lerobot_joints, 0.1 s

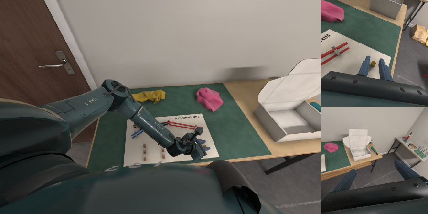R joints 153 11 71 112 85 101 -150, 214 -577 568, 87 -11 -48, 12 -90 43, 110. L joints 64 17 -122 93 -17 -39 -77, 442 -54 43, 58 -57 -58, -70 -71 0, 26. Torso joints 488. Base. Head 24 48. Camera 101 32 634, 61 27 -75, 41 -91 0
{"right_j1.pos": 153.5, "right_j2.pos": 11.0, "right_j3.pos": 71.3, "right_j4.pos": 112.0, "right_j5.pos": 84.5, "right_j6.pos": 100.8, "right_j7.pos": -149.6, "right_grip.pos": 100, "left_j1.pos": 64.4, "left_j2.pos": 17.4, "left_j3.pos": -122.2, "left_j4.pos": 92.8, "left_j5.pos": -16.6, "left_j6.pos": -39.4, "left_j7.pos": -76.9, "left_grip.pos": 24, "t1.pos": 488.1, "forward.pos": 0.0, "left.pos": 0.0, "turn_left.pos": 0.0, "pan.pos": 24.1, "tilt.pos": 48.3}

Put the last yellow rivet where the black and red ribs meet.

{"right_j1.pos": 153.4, "right_j2.pos": 11.0, "right_j3.pos": 71.3, "right_j4.pos": 112.0, "right_j5.pos": 84.5, "right_j6.pos": 100.8, "right_j7.pos": -149.6, "right_grip.pos": 100, "left_j1.pos": 63.6, "left_j2.pos": 17.1, "left_j3.pos": -122.0, "left_j4.pos": 91.7, "left_j5.pos": -17.4, "left_j6.pos": -39.0, "left_j7.pos": -76.6, "left_grip.pos": 24, "t1.pos": 488.1, "forward.pos": 0.0, "left.pos": 0.0, "turn_left.pos": 0.0, "pan.pos": 24.1, "tilt.pos": 48.3}
